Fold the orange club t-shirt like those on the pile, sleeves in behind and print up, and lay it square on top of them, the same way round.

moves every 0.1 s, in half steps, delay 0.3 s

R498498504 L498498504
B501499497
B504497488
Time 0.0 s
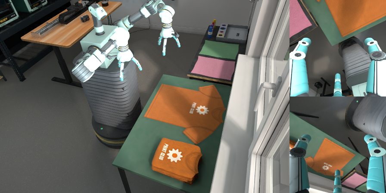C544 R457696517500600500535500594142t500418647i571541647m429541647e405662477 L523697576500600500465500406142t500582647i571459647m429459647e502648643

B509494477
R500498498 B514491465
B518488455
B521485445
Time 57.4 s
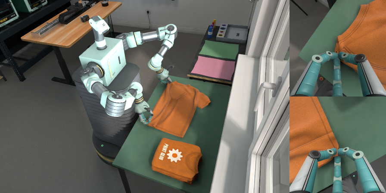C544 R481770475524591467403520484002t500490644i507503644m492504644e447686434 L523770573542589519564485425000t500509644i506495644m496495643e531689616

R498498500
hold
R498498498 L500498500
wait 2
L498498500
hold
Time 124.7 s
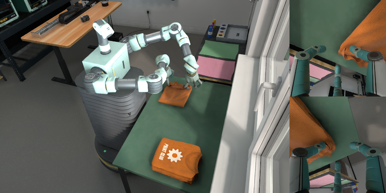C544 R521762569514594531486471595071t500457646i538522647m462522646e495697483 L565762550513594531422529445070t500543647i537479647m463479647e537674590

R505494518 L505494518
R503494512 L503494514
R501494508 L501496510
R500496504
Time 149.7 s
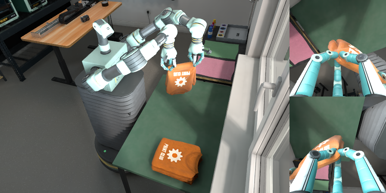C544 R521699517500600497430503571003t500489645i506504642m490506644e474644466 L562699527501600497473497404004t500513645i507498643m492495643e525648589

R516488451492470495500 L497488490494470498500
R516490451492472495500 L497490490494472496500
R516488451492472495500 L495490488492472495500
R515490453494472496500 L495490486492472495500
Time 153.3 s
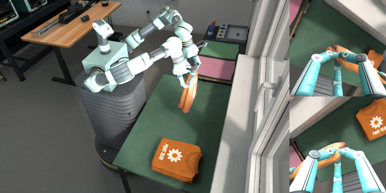C544 R541693470530594486405528486003t500489645i506504642m490505644e461645445 L558693508530594487556472422004t500512645i507497643m492495643e522644584

hold
hold
R498496502
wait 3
B500495500
B500486500
B499475500
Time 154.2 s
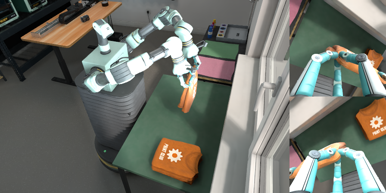C544 R541693470530594486405528486003t500489645i506504642m490505644e461645445 L558693508530595487556472422004t500512645i507497643m492495643e522644584

B499464500
R491498489 B498455500
B498447500
R496498500502500500500 B498441500
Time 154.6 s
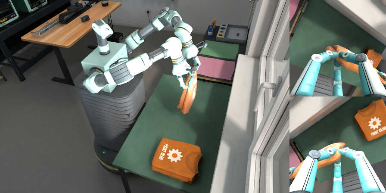C544 R539693467529594486405528486003t500489645i506504642m490505644e459645440 L556693505529595486556471422004t500512645i507497643m492495643e520644579

B498437501
B498435501
B498434500
B498435500
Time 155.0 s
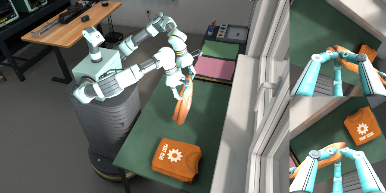C544 R529693445530594486405528486003t500489645i506504642m490505644e449645420 L546693483530595487556472422004t500512645i507497643m492495643e510644559

B498438500
B499443500
B499450500
B499458500
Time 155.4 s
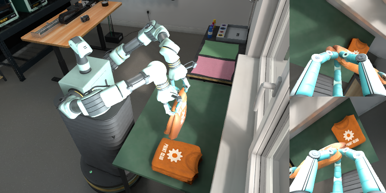C544 R517693420530595487405528486003t500489645i506504642m490505644e437645395 L533693458530595487556472422004t500512645i507497643m492495643e498644534

B499467500
B499478500
B499489500
hold
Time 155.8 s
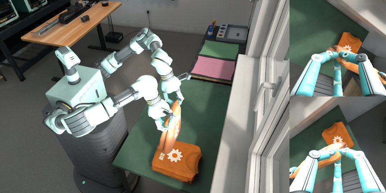C544 R507693399530595487405528486003t500489645i506504642m490505644e428645375 L524693437530595487556472422004t500512645i507497643m492495643e488644514

R500496506498500500500
hold
hold
hold
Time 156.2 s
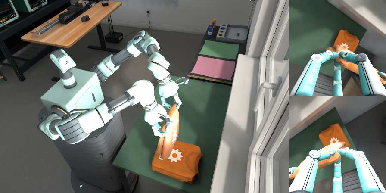C544 R504693394530595487405528486003t500489645i506504642m490505644e425645370 L521693432530595487556472422004t500512645i507497643m492495643e486644509

hold
hold
hold
hold
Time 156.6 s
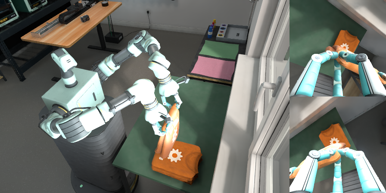C544 R504693395530595487405528486003t500489645i506504642m490505644e425645370 L521693433530595487556472422004t500512645i507497643m492495643e486644509

hold
hold
hold
hold
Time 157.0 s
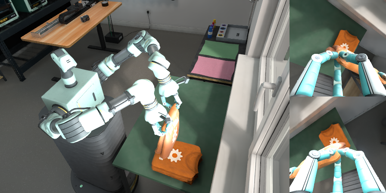C544 R504693395530595487405528486003t500489645i506504642m490505644e425645370 L521693433530595487556472422004t500512645i507497643m492495643e486644509

hold
hold
R500498498 L500498500
R504498496498502498500 L504498496498502498500
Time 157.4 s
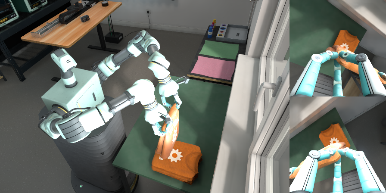C544 R504693395530595487405528486003t500489645i506504642m490505644e425645370 L521693433530595487556472422004t500512645i507497643m492495643e486644509

R508498495498502496500 L508498495498502496500
R513498493498502494500 L513498493498500494500
R517498489498500494500 L515498491496500494500
R521498487496498494500 L517498487496498494500
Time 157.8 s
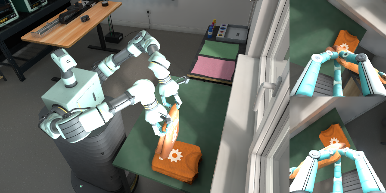C544 R505693394530594486405528486003t500489645i506504642m490505644e425645370 L522693433530594487555471422004t500512645i507497643m492495643e486644509

R523498486497498492500 L521498485497498492500
R527498484497498492500 L525498486497498492500
R529498482495498490500 L529498484495498490500
R533498480495498490500 L531498482495498490500
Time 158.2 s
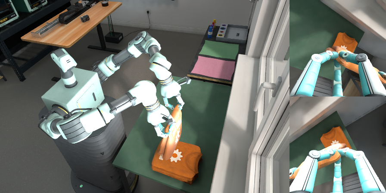C544 R508693392533593485406531486003t500489645i506504642m490505644e426646370 L525693431533593485554468422004t500512645i507497643m492495643e486645507

R535498480495498488500 L533500480495498488500
R536500478495500488500 L533500480495500488500
R536500478495500488500 L535500480495500488500
R535500480495498488500 L535498482495498488500
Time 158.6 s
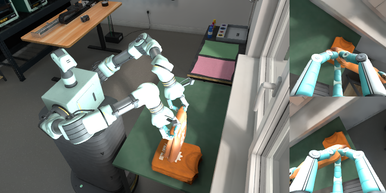C544 R514693389538591483408536484003t500489645i506504642m490505644e427648370 L530693427539591483553463424004t500512645i507497643m492495643e487646505

R535500480495498488500 L535500482495498490500
R537500481495498488500 L533502480495498490500
R538504479495500488500 L535504480495500488500
R540506479495498488500 L537506481495498488500
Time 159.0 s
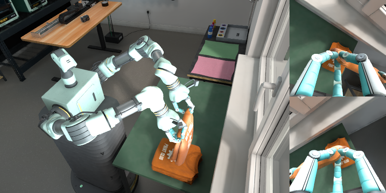C544 R521693385545587481411542482003t500489645i506504642m490505644e429650370 L537694424545587481551457425004t500512645i507497643m492495643e488648502

R540510479495498488500 L539510481495498488500
R539512481495498488500 L538512479495498488500
R539514481495500488500 L537516481495500488500
R537516481495500488500 L535518482495500488500
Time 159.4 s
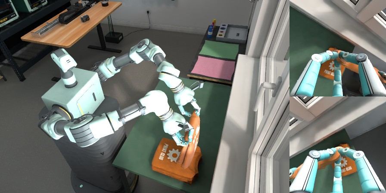C544 R530695380552583478415548480003t500489645i506504642m490505644e433654370 L545695419552583478548451427004t500512645i507497643m492495643e489652497

R533520482497500490500 L533518484497500490500
R529520486497498492500 L529520486497500490500
R523522490497500492500 L525520490497500492500
R521524493 L521524491496500494500
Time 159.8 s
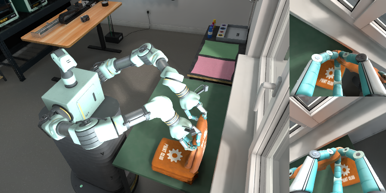C544 R537698376558578476418554478003t500489645i506504642m490505644e436659371 L553698415558578476545446429004t500512645i507497643m492495643e490657494

R516528495498500494500 L516528495498500496500
R514530495 L514532495498500496500
R510534495498500496500 L512534497498500496500
R510534495498500496500m519489488 L510534497498500496500
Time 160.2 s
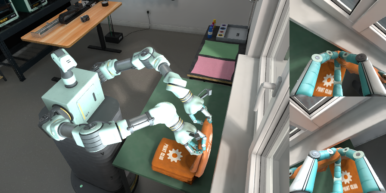C544 R542702374561575475421556477003t500489645i506503642m490505644e438662371 L557702413561576475543443430004t500512645i507497643m492495643e491660492

R506534498 L506534498
R504532498i484491489 L504530500
R502526500t500515491m519489487 L502526500
R500522500 L500522502
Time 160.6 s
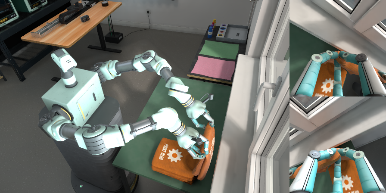C544 R545708373563574474422558476003t500489645i506503642m490505644e439667370 L560708412562574475541441430004t500512645i507497643m492495643e493664491

R498516500 L500518502
R498512500 L498512502
L498506502
R498502502
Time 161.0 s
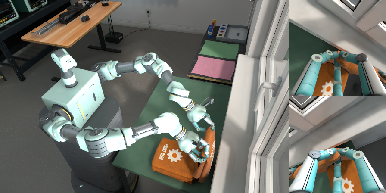C544 R546714373563573474422558476003t500489645i506503643m491505644e440670369 L561714412563574475541441430004t500512645i507497643m492495643e494668491

hold
hold
hold
hold
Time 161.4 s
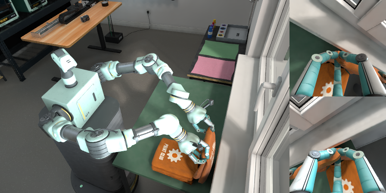C544 R546716373563573474422558476003t500489645i506503643m491505644e440671369 L561716412563574474541441430004t500512645i507497643m492495643e495668491

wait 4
R496500502 L496502502
R494504502 L496506502
R494510502 L494510504
R492514503 L492512503
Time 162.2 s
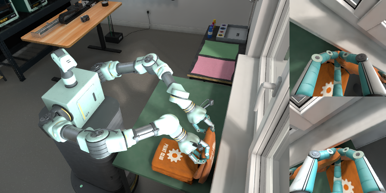C544 R546716373563573474422558476003t500489645i506503643m491505644e440671369 L561716412563574474541441430004t500512645i507497643m492495643e495668491

R490516505 L490516505
R488518505 L488518505
R484518505 L485520507
R479520507 L481520509
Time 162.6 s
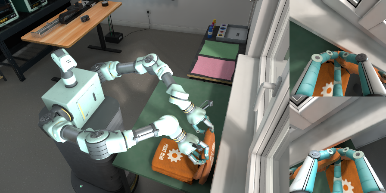C544 R546718373563573474422558476003t500489645i506503643m491505644e440672369 L561718412563574475541441430004t500512645i507497643m492495643e495669492

R475520510 L475520510
R469518514 L469518512
R465518514 L465516514
R463516513 L465516516
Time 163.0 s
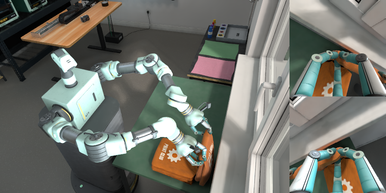C544 R543722374563573474422558476003t500489645i506503643m491505644e439673366 L559722413563574474541441430004t500512645i507497643m492495643e496670493

R463516513 L465516516
R465516514 L465518516
R465516516 L465518516
R465518516 L465518516
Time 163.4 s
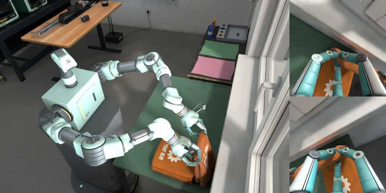C544 R538726376563573474422559476003t500489645i506503643m491505644e436673363 L553726415563573474541441431004t500512645i507497643m492495643e497670497

R465516514500500502500 L465516516
R465516514 L465516514
R465516514 L465516514
R465516514 L465516514500500502500
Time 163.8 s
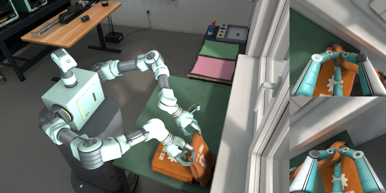C544 R531729379563573474422559476003t500489645i506503643m491505644e433673359 L547730417563573474541441431004t500512645i507497643m492495643e497669501

R465516516502500502500 L465516516
R465516516 L465516516
R465518516 L465518516
R465520514 L467518514
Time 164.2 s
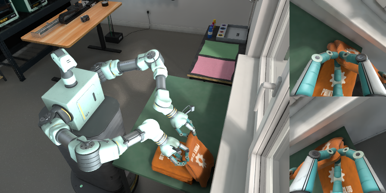C544 R526732381563574474422558476003t500489645i506503643m491505644e432673358 L541733419563574474541441430004t500512645i507497643m492495643e498669502

R467520514 L467520514
R467520514 L467520514
R467520514 L467522514
R467520512 L467520514
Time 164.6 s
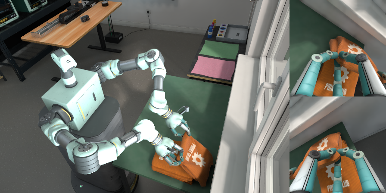C544 R520736383562574475422558477003t500489645i506503643m491505644e430674356 L535736422562574474541441431004t500512645i507497643m492495643e498670504

R467520512 L467520514e500504494
R469520512 L469520512
R469522514 L469522512
R469522514 L469522512
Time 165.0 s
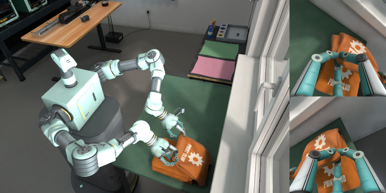C544 R514740385562574475422557477003t500489645i506503643m491505644e429675354 L530741424562574474541441431004t500512645i507497643m492495643e498671505

R469520512e500508498 L469520514
R471518512e500506498 L471518512
R473516510e502508500 L473516512
R477514510e502508500 L477514508
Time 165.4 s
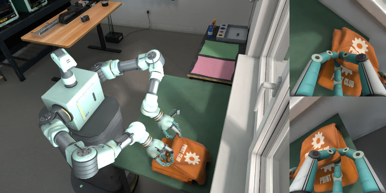C544 R509745387562574475422558477003t500489645i506503643m491505644e428677353 L525745426562574474541441431004t500512645i507497643m492495643e498671504

R479512509 L479512509
R483508507 L483510507
R488506505 L485506507
R490504505 L490504505
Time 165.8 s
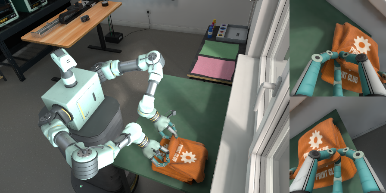C544 R505748389562574475422558477003t500489645i506503643m491505644e428678353 L520748428562574474541441431004t500512645i507497643m492495643e499672504

hold
hold
hold
hold
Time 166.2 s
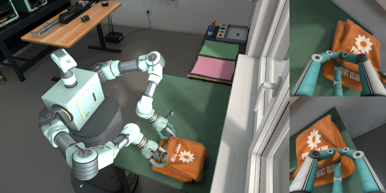C544 R502750390562574475421557477003t500489645i506503643m491505644e428678352 L518750429562574474541441431004t500512645i507497643m492495643e499673503

hold
R496500502 L496500502
R492502501 L492502501
R488504503 L488504503
R484506503 L484506505
R482508505 L481508507
R477510506 L479510507
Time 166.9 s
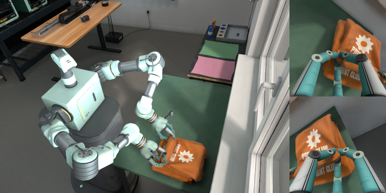C544 R502751390562575475421557477003t500489645i506503643m491505644e428678352 L517751429562574474541441431004t500512645i507497643m492495643e499673503

R477508506 L477508506
R477508506 L477508508
R477508506 L477508508
R477508508 L477508508
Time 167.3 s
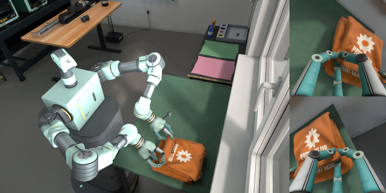C544 R499752391562574475422557477003t500489645i506503643m491505644e428679352 L514753430562574474541441431004t500512645i507497643m492495643e499674502

R475506508 L477506508502500502500
R475506508500500502500 L477506508
R477504506 L477504506
R479504507 L479504507
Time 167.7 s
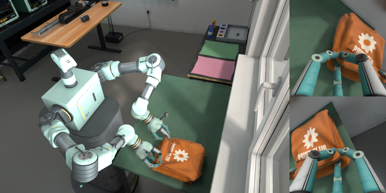C544 R495754392562574475422557477003t500489645i506503643m491505644e428680351 L510754431562574474541441431004t500512645i507497643m492495643e499675501

R484502505500500502500 L484502505500498502500
R488500505 L486502505
hold
R496498502 Lm518511488
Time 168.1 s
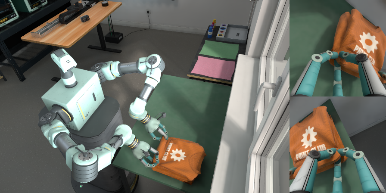C544 R491756393561575475421557477003t500489645i506503643m491505644e427681351 L506756432562575475542442430004t500512645i507497643m492495643e499675499

hold
hold
hold
Li482509488
hold
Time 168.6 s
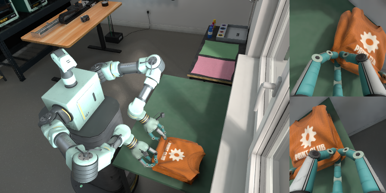C544 R490756393561575475421556477003t500489645i506503643m491505644e427681351 L505756432561575475543442430004t500513645i507498643m492495644e499675499

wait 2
Rt500512493i487493491m516491490 Lt500488493i486507490m515509490
R498496502t500497499i502502499m501500498 Lt500502498i501498498m500500498
Rt500480501i520512503m483510502 Lt500519502i519487503m482490503
Rt500474502i526516504m477514503 Lt500524502i525484504m476486503
Rt500477502i524514504m477513503 Lt500523502i524485503m474485503
Rt500490500i513507501m481511502 Lt500511500i513492501m475485503
Ri505503500m484509501 L500502500t500503500i505497500m477485503
Rm486509501 Lt500499500m479485503
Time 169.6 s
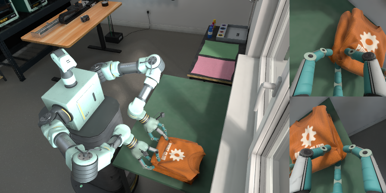C544 R490755394561575475421556477041t500467646i525514646m478512645e427680351 L505756432561575475543442431038t500532647i525486646m482491643e499675499

Lm482487502
R498502502m489508502 L500500500m498498501
Rm489508503 L494496502m508505500
R494500504 L492494503m511507500
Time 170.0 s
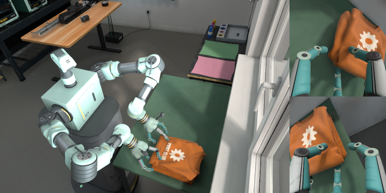C544 R490755394561575475421556477059t500462646i533519646m468517644e427680351 L505756432561575475543443430067t500539647i533481646m459476646e499675500

R492500503 L492494503
R490500503m493506502 L492494503
R487496507m505497500 L488494505m502502500
R483494509m508494499 L483494507
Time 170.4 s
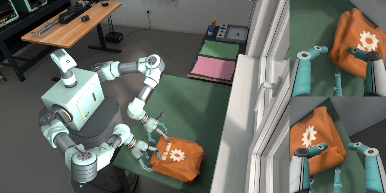C544 R489755394561576475421556477065t500462646i533519646m461522647e427680351 L505756433561575475543442430063t500538647i533481646m464479646e499675499

R481492509m508494499 L479492509
R477494508 L479492511e496490494
R475492510 L477492510
R473490510e500486502 L475490510
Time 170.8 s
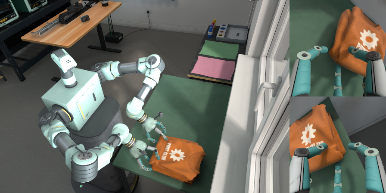C544 R487755395561575475421556477063t500462646i533519646m464521647e427680351 L503755433561575475543442430061t500538647i533481646m467481646e498675499

R477488510m501500500e500484504 L475488510500502500500
R483486507502500502500 L483486509500506502500
R488484503502500504500 L489484511500510502500
R490480503504500506500 L493480514498512504500
